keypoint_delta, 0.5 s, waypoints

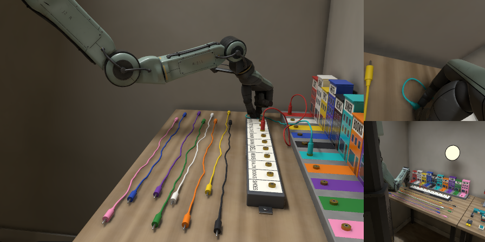R 256 310 1136, 8 99 -11, 77 1 64, 0, tips 20 43 149, 22 66 150, 8 53 79, -13 50 71. Base. Camera 330, 0 28 96, 100 1 0

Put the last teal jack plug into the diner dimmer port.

R506502491511500502503500509t501507498i501494498m500500500r500500500 B500500500
